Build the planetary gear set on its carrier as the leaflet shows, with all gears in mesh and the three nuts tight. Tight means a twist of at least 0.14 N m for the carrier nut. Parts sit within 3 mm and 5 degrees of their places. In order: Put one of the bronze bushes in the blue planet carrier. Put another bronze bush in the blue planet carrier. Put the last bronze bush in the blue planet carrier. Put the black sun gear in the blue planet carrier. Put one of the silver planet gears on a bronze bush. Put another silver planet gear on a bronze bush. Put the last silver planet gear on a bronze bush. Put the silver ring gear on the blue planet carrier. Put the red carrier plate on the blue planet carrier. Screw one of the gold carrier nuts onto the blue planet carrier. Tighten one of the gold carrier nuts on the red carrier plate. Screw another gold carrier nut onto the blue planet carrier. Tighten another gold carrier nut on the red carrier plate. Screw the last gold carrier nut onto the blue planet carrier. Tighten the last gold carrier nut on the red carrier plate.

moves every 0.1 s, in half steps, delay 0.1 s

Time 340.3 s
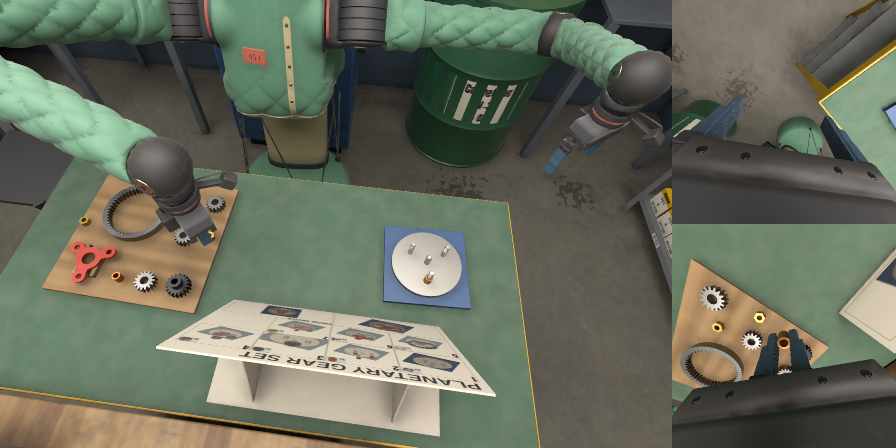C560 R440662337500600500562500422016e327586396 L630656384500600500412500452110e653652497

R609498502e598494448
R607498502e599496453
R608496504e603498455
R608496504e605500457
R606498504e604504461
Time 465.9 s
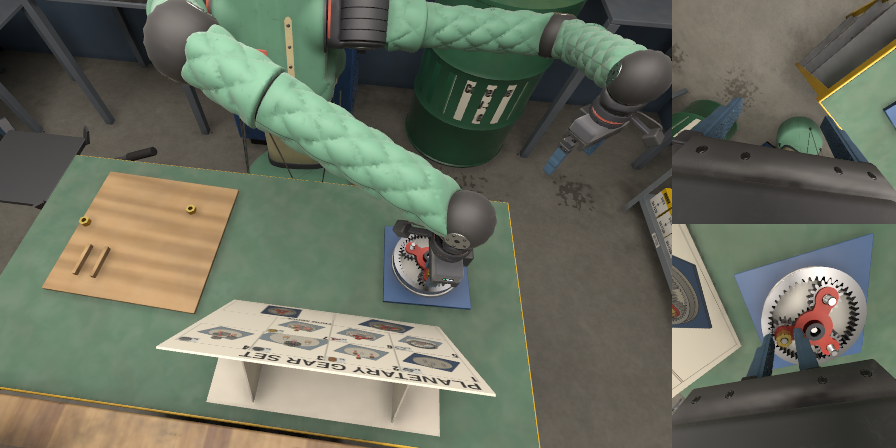C560 R551673323500600500509500600028e442586383 L630656384500600500412500452110e653651497

R499496504500438500500
R498496502500404500500
R498496502500392500500
R498498502500390500500
R497498504498388500500
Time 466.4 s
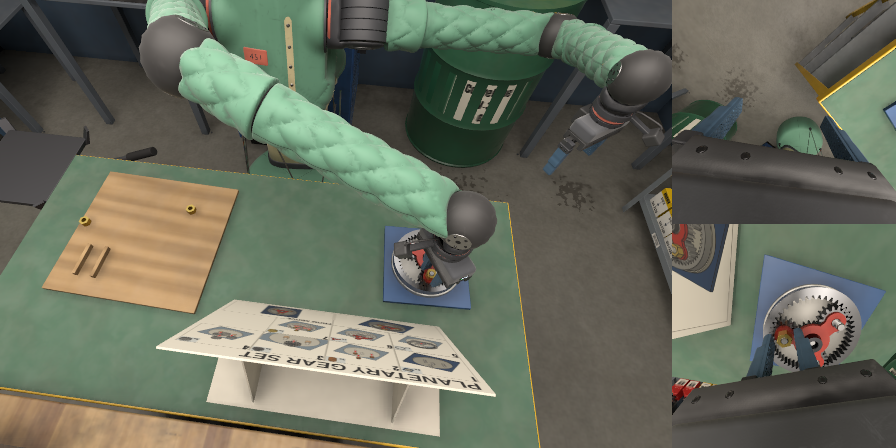C560 R551672323500600501452499588028e439591379 L630656384500600500412500452110e653651497

R498498502498388500500
R498496502500390500500
R497496504500390500500e510542487
R498496502500388500500
R498498502500390500500
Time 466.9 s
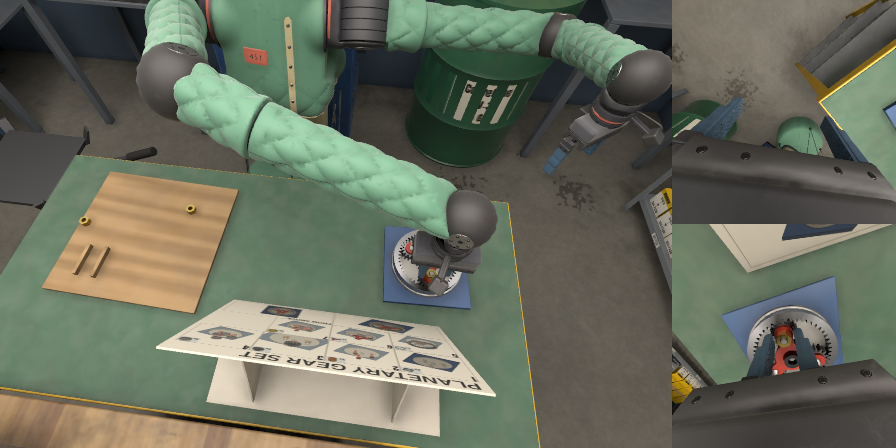C560 R551672323500600500400500506028e436598375 L630656384500600500412500452110e653651497

R497498504500390500500
R497496504500388500500
R498496502500390500500e515534494
R498496502500390500500
R498498502500390498500
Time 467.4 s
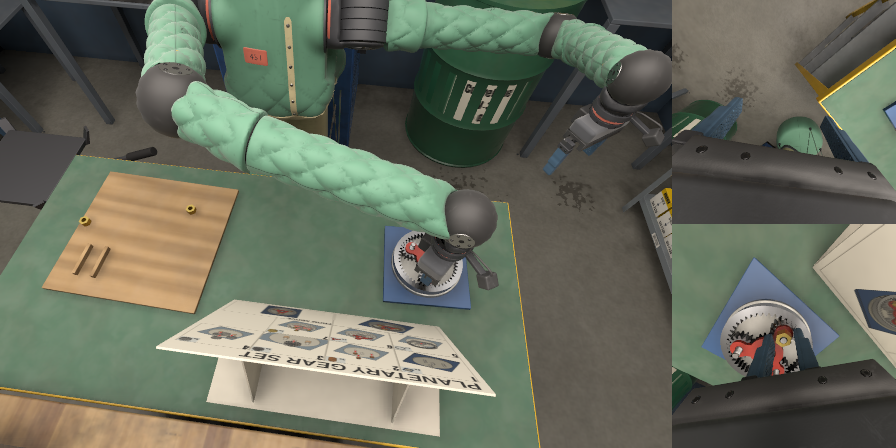C560 R551672323499600500442500419028e434605372 L630656384500600500412500452110e653651497

R498498502500390498500
R498498502500390500500
R499496504500390500500
R499496504500392500500
R497496504500388500500
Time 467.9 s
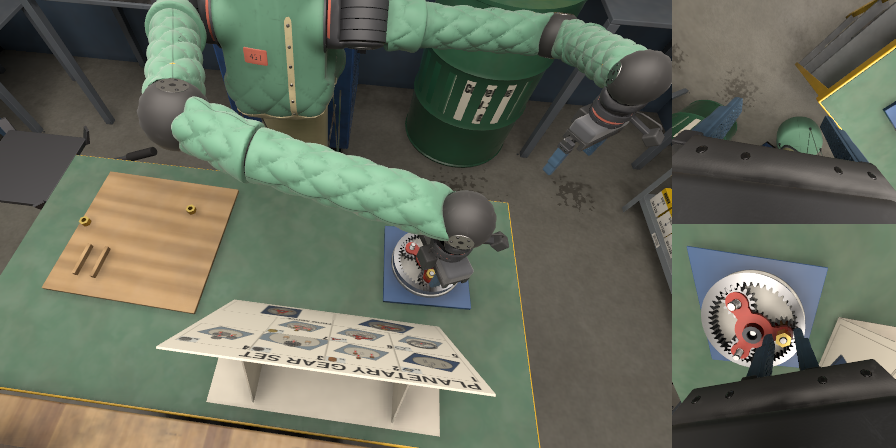C560 R551672323500600500537500407028e432611370 L630656384500600500412500452110e653651497

R498498502500390500500e520524501
R498496502500388500500
R498496502500390500500
R498496502500388500500
R497498504500388500500
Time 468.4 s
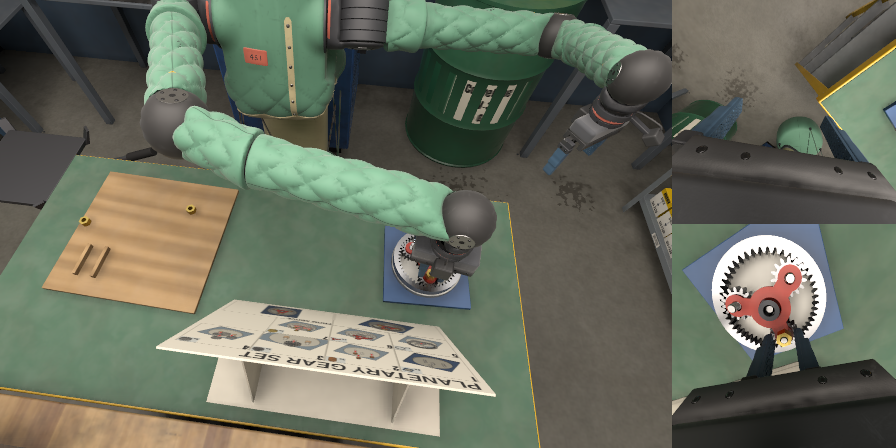C560 R551672323500600500598500481028e432615369 L630656384500600500412500452110e653651497

R497498504500410500500
R498496502500452500500
hold
hold
R497498504500500500472
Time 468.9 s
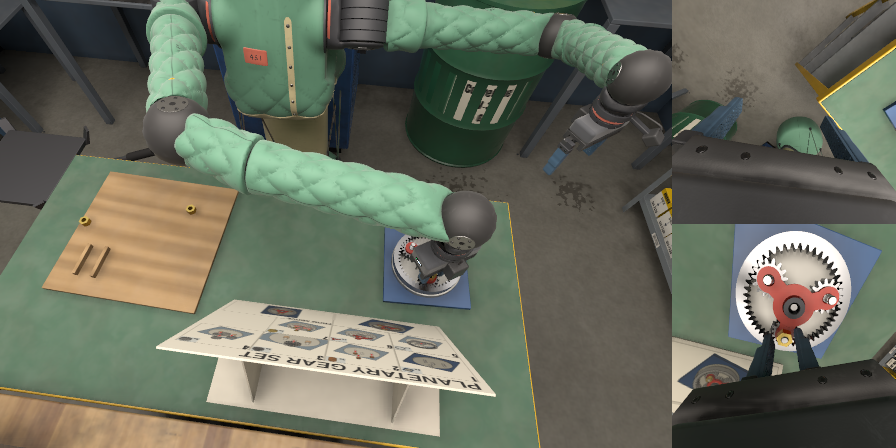C560 R551672323500600500591500542028e432618369 L630656384500600500412500452110e653651497

hold
hold
R498496502
hold
hold
R498496502498520500500
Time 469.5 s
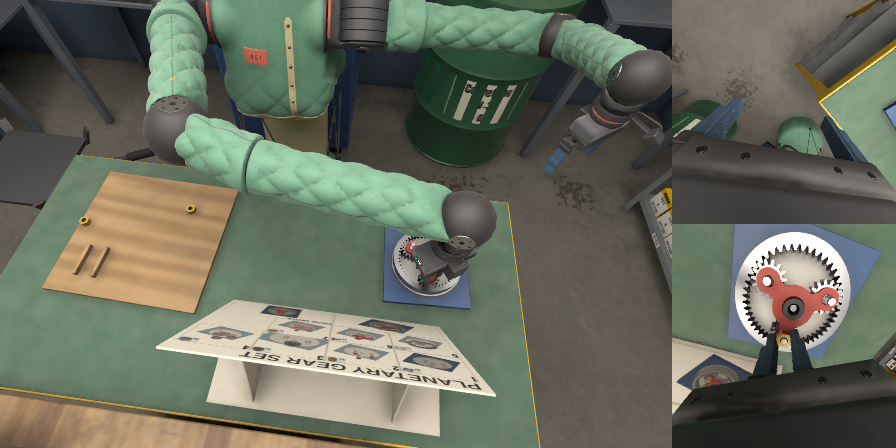C560 R551673323500600501591500542018e432618369 L630656384500600500412500452110e653651497

R498496502498562500500
R498496502500596500500
R498496502500610500500
R496496501500612500500e519486509
R496496501500610500500
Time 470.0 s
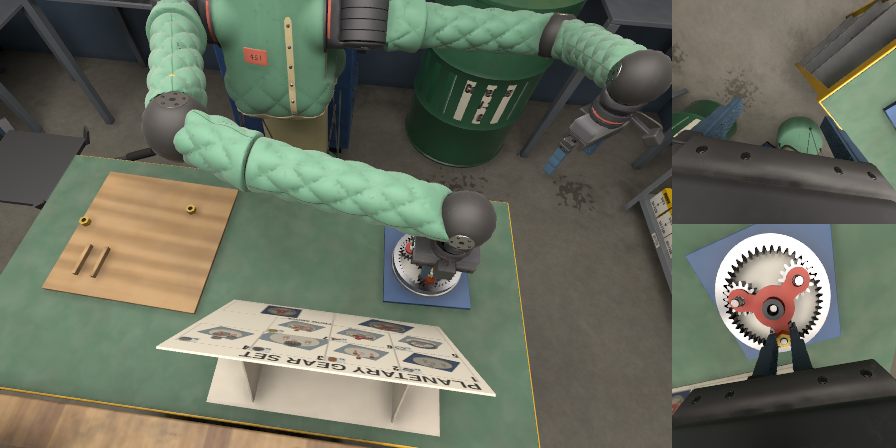C560 R551673323500600500597500474018e432616369 L630656384500600500412500452110e653651497

R496496501500610502500
R496496501500610502500
R498496502500610502500
R496496501500610502500
R496496501500610502500
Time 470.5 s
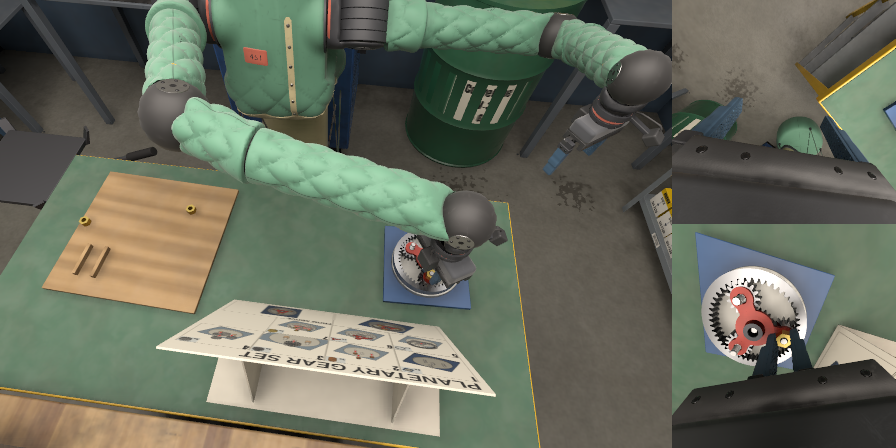C560 R551673323500600500530500405018e432611370 L630656384500600500412500452110e653651497

R496496501500612502500
R496496501500610502500
R496496501500610502500
R496496501500608502500e526486514
R496496501500612502500
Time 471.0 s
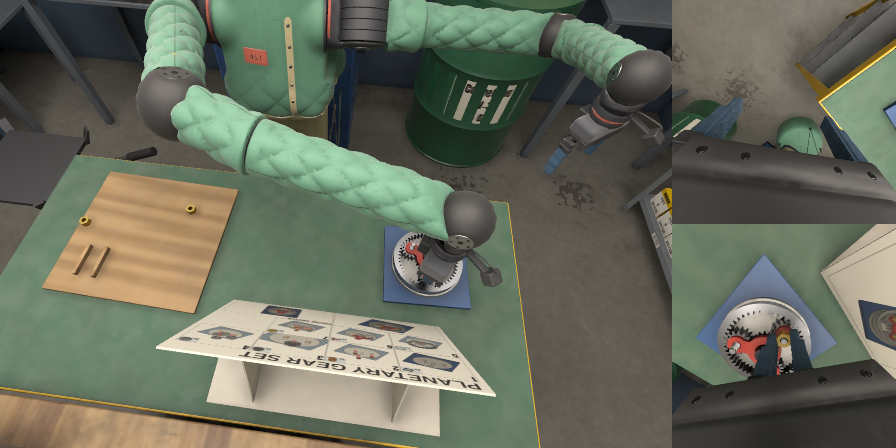C560 R551673323500600500436500423018e433606372 L630656384500600500412500452110e653651497

R496496501500612502500
R496496501500610502500
R496496501500610502500
R496496501500612502500
R498496502500610502500
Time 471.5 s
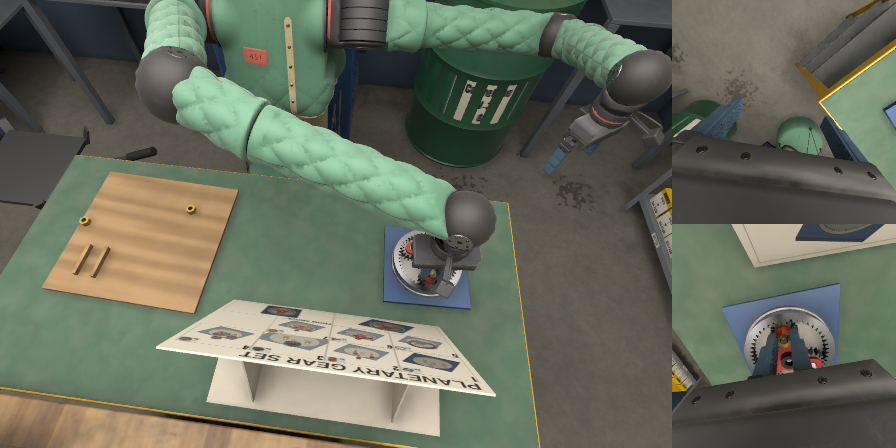C560 R551673323500600500401500514018e435599375 L630656384500600500412500452110e653651497

R498496502500610502500e534486519
R498496502500608502500
R496496501500612502500
R496496501500610500500
R498496502500612500500
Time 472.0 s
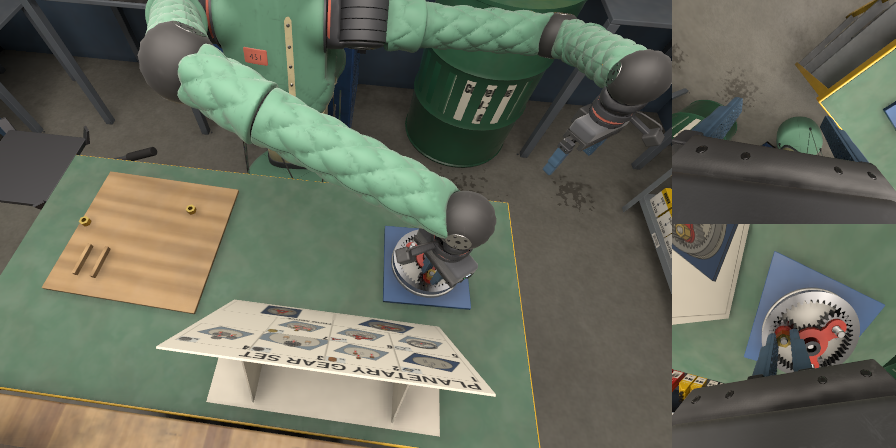C560 R551673323500600500458500591018e439592379 L630656384500600500412500452110e653651497

R498496502500592502500
R498496502500550502500
hold
hold
R496496501500500500510
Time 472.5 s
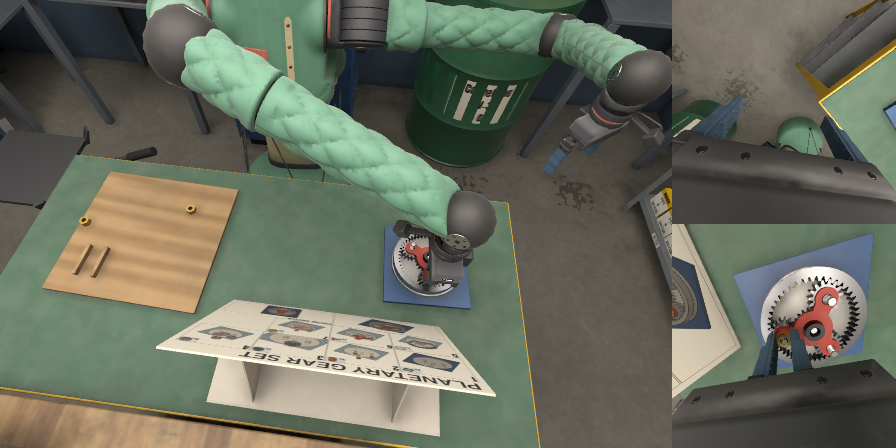C560 R551673323500600500510500600018e441587382 L630656384500600500412500452110e653651497

hold
hold
R498496502
R498496502500494500500
R497496504500460500500
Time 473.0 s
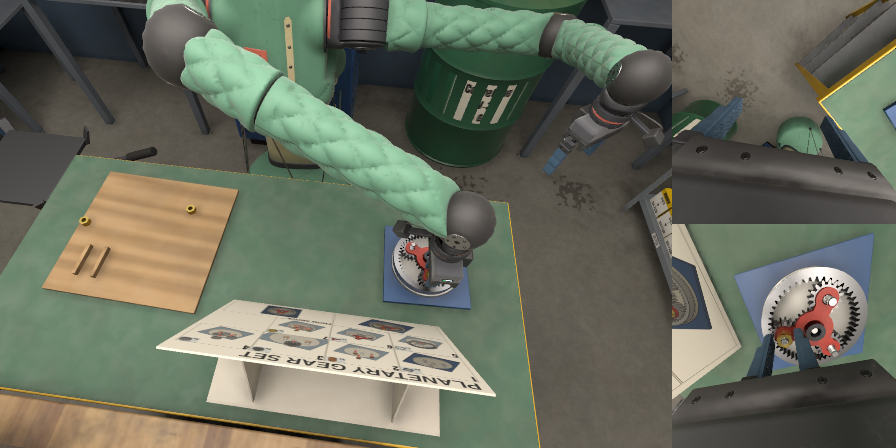C560 R551673323500600500509500600028e441587382 L630656384500600500412500452110e653651497

R497496504500420500500
R498498502500396500500
R498498502500390500500e506546483
R498496502500392500500
R499496504500392500500
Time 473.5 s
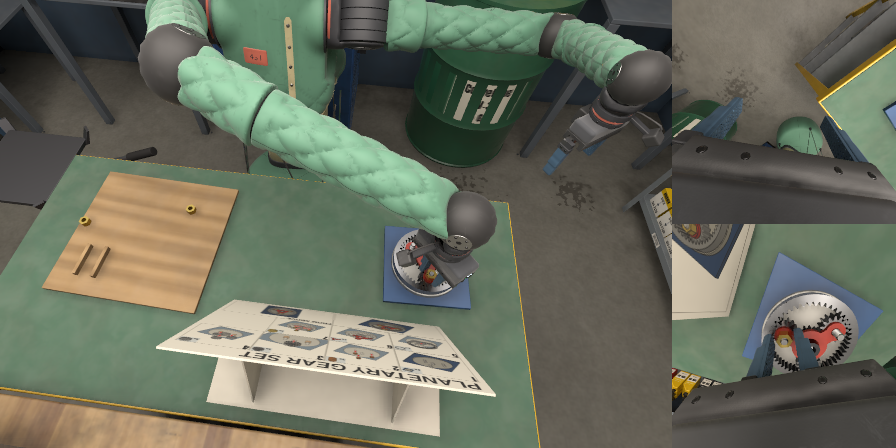C560 R551673323499600500437499578028e438592379 L630656384500600500412500452110e653651497

R497496504500390498500
R498498502500392498500
R496498499498392500500
R499498504498392500500
R499496504500392500500e511536493
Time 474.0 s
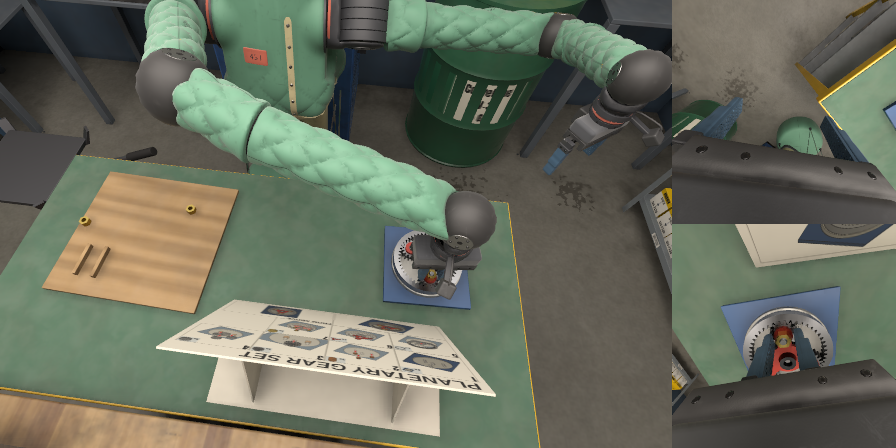C560 R551673322500600500401500490028e435600375 L630656384500600500412500452110e653651497

R497496504500394500500
R498496502500392500500
R498496502500394500500
R498498502500396500500
R498498502500396500500
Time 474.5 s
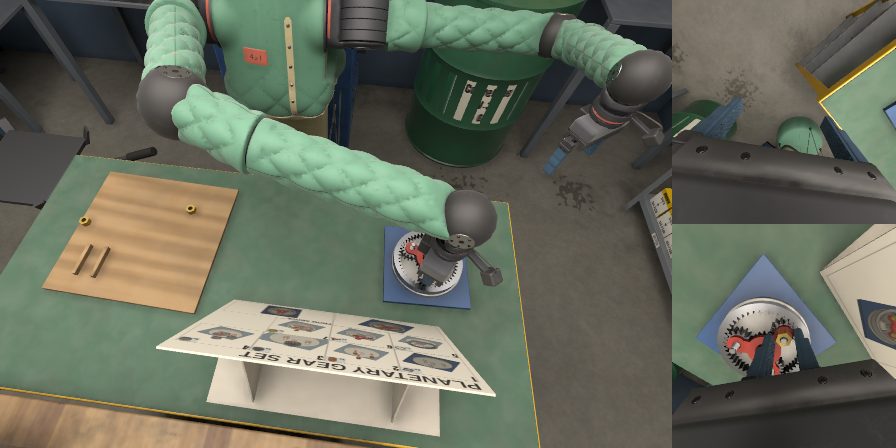C560 R551673323500600500453500412028e434606372 L630656384500600500412500452110e653651497

R498496502500432500500
hold
hold
R497496504500500500472
hold
hold
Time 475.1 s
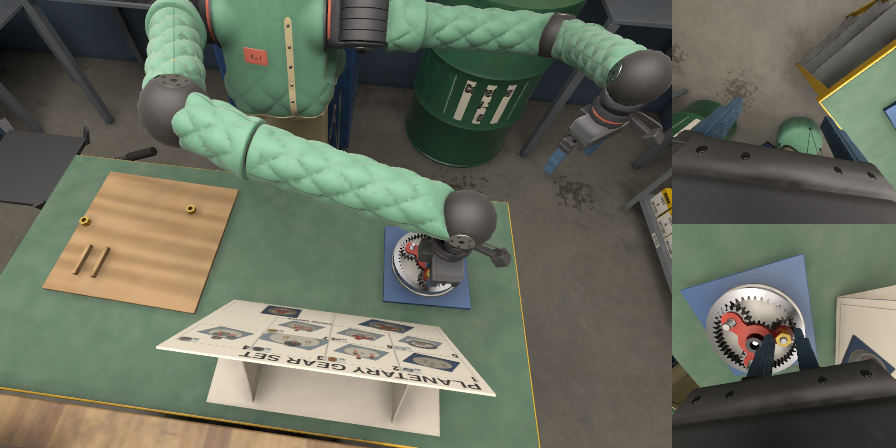C560 R551672323500600500491500400028e433609371 L630656384500600500412500452110e653651497

hold
R498498502500504500500
R498498502500534500500
R498498502500568500500e523496509
R498498502500588500500
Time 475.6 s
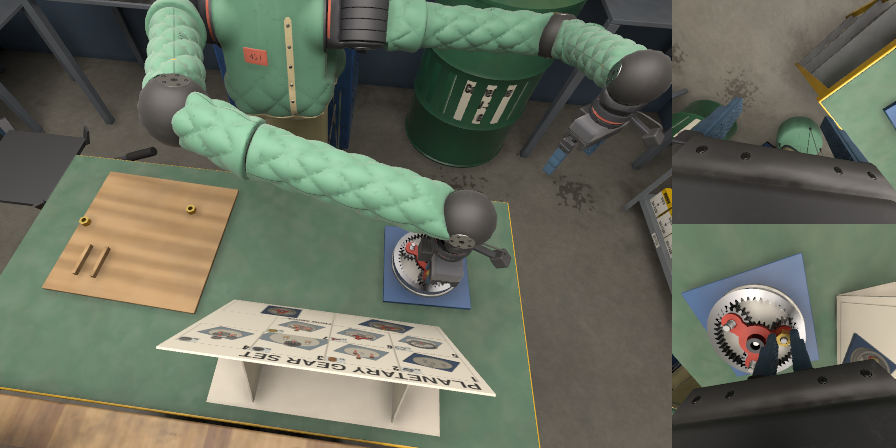C560 R551672323500600500482500402018e433608371 L630656384500600500412500452110e653651497

R498498502500594500500
R498498502500592500500
R498498502500590500500
R498498502500574500500
R498498502500558500500
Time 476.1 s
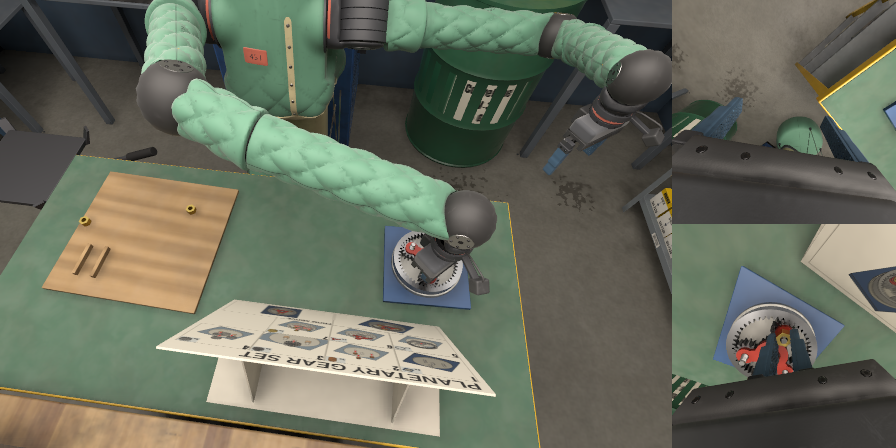C560 R551673323500600500416500446018e434603373 L630656384500600500412500452110e653651497

R498498502498544500500
R498498502498534500500
R496498501500522500500
hold
hold
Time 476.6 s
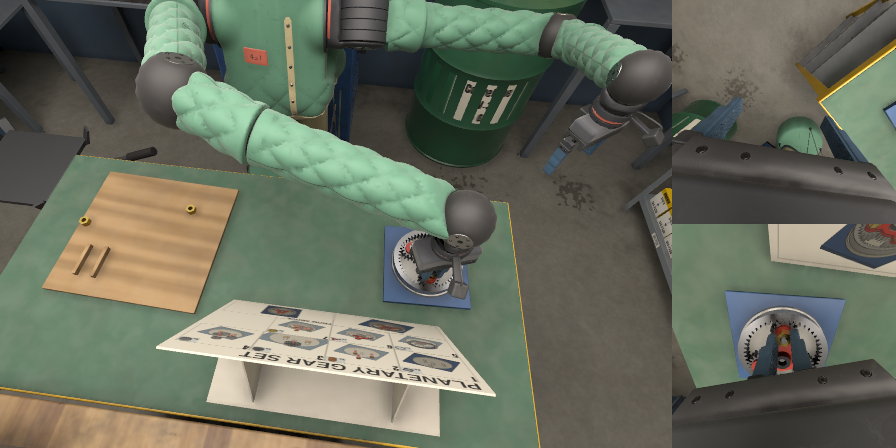C560 R551673323500600500402500479018e435601374 L630656384500600500412500452110e653651497

R498498502500502500510
hold
hold
hold
R497494504
R497484504
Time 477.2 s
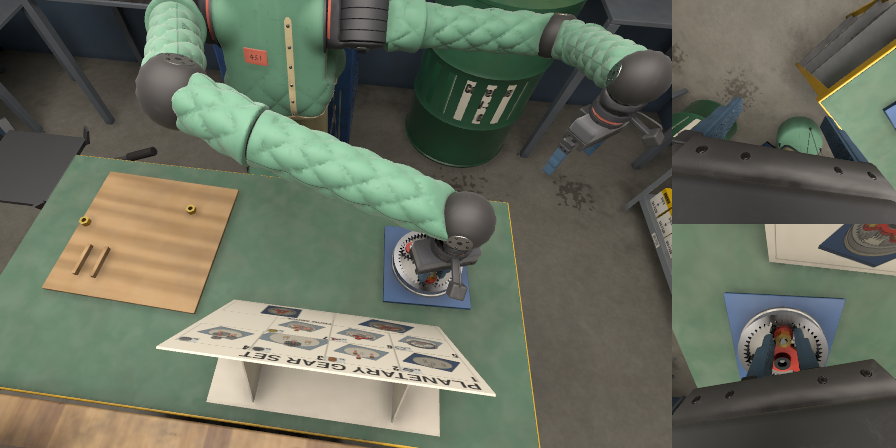C560 R551673323500600500402500480028e435601374 L630656384500600500412500452110e653651497

R496472501
R492456503
R485442506500496500504
R464448513500486500500
R441470520500478500500
